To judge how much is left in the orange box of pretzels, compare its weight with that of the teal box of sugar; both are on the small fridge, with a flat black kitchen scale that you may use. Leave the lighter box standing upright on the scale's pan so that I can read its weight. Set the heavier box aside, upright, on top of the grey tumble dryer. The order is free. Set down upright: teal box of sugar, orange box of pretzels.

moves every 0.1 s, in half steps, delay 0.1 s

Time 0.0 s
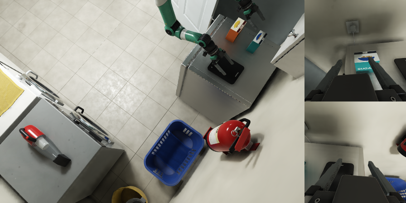C575 R604801380567554449439500421080e516782448 L665801459567554449439500421080e577782527

hold
B502502495
B507505482
B514510465
B520515450
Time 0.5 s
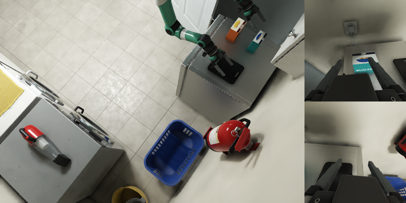C575 R602802378565554446437500423080e516782448 L666802455565554446437500423080e579782526

B525519438
B528520432
B528520431
B526519436
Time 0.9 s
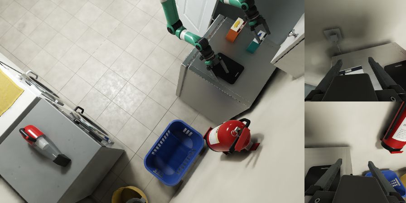C575 R590801363553553434422500437080e520782450 L668801426553554434422500437080e598782513

B522516446
B516512460
B509506476
hold
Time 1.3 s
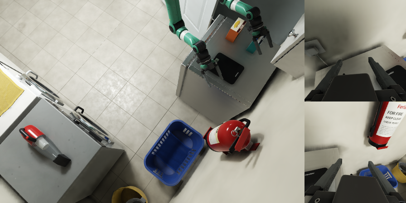C575 R582801356545553428415500447080e523782451 L666801409545554428415500447080e607782504

hold
hold
hold
hold
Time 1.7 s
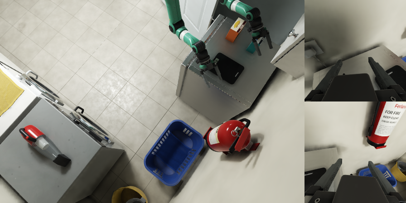C575 R581801356544554428415500448080e523782451 L666801408544554428415500448080e608782503

R503500507497498497500 L501492502497500497500
R508498516491498495500 L504482505491498495500
R516498530486498491500 L506470509484496491500
R524498544478500487500 L510460513477492485500
R532498560471500481500 L514452520471488481500
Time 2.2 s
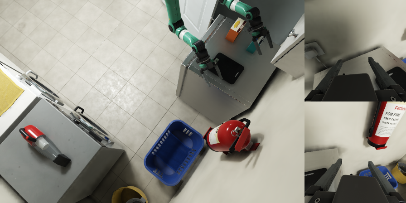C575 R582801358546550427415500447080e522783453 L666799409546550427415500447080e607783504

R538496573465500477500 L517446526467482476500
R540494581462498474500 L518442529464480473500
R540492581460494475500 L518442534462480470500
R542492578463486476500 L518446536462482468500
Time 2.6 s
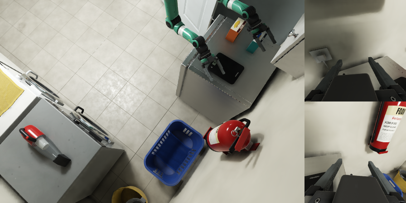C575 R587801368549532419414500448080e517786464 L669792412556532424420500440080e603785510

R543494576468476478500 L517450536463484467500
R543498577476466482500 L513456533464490469500
R544502579483460485500 L509458533467498470500
R543504582489456489500 L508466536470512473500
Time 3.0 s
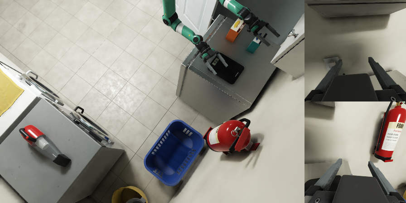C575 R593800379559511420420500441080e512786470 L672784418567507426426500433080e600786516

R543504582492454490500 L509470544473526476500
R540502581493452492500 L510476548481534484500
R540502581496450495500 L511488549491540493500
R540504579501450502500 L509504544508540503500
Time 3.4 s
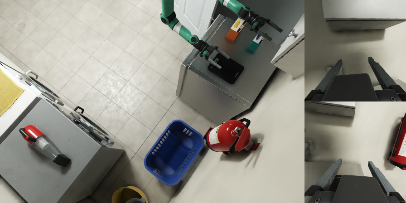C575 R600800392577503436436500423080e509786473 L674778424560486421420500440080e598786520

R537510578506452510500 L508522542523534515500
R536514574509454518500 L510536541535530518500
R533516573509456522500 L513544544541526522500
R531516574510456524500 L517550547545524521500
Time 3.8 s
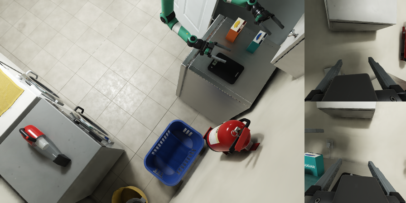C575 R607801405592507461461500408080e509786473 L675780432541496409409501459080e599786522

R531514574508456525500 L515552548547522520500
R529514574506456526500 L512552547546520518500
R529512573504456526500 L511550545547520516500
R527512573502456527500 L509550544546520514500
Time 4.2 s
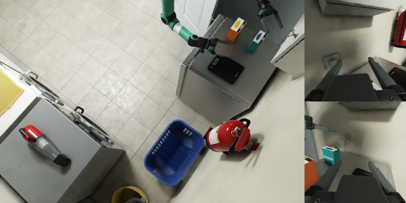C575 R611803415596519481480500402080e510786472 L677786438531519407405500469080e604786520

R526512571502456527500 L508550542547522511500
R525512570500456528500 L505548539545526510500
R524512566498458529500 L504546537544528508500
R521512565496458527500 L503542535542534507500
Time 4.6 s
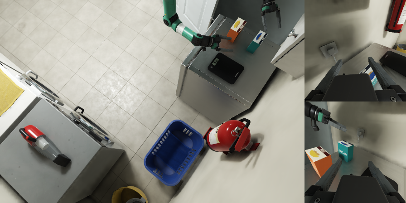C575 R616805428594535506506500400080e516786466 L679795445516545412402500482080e615783518

R519510564496458527500 L502540533538536504500
R517510560493456526500 L502536532533540502500
R516508558492456524500 L500530528528544500490
R515508554492454523500 L500526526523546499500
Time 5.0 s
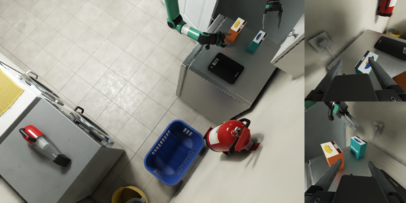C575 R619806438584548525529500404080e523784460 L679801450499562422400500501080e626779515

R512508553491454521500 L498522522518550497500
R511506549490454519500 L497518519512550497500
R510506548490454517500 L496516517508552499500
R509506544491454514500 L495512515504548500500
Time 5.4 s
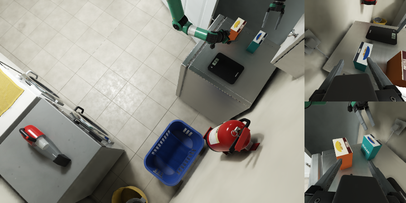C575 R621808446570558541551500414080e532781455 L679805454480569431404500527070e637773513

R507504540490454513500 L495508510500542500500
R504504533493458509500 L495504509496536501500
R504502526495462509500 L494504507496530501500
R504502520496470506500 L496502506494528502500
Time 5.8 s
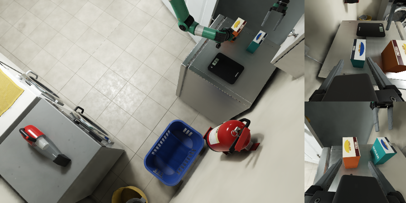C575 R622809452555565553570500429080e540777451 L678806455465569437413500549070e644767511

R502500516497476503500 L495502504495526504500
R500500511497484503500 L497500503497520503500
R500500506498490501500
R501500502 L498500501500506500500
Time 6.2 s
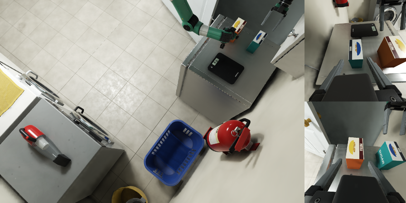C575 R623809454546567559579500438080e544774449 L678807456456567440420500560070e649762510

L500500500
hold
hold
R507508508 L495510493
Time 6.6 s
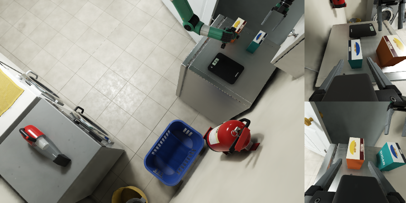C575 R623809454545567559580500439080e545774449 L677807456455567441421500561070e649761509

R513520516500502500500 L489520483
R526538533 L477538468
R535552546500502500497 L469554454500500500497
R544566558 L458566443
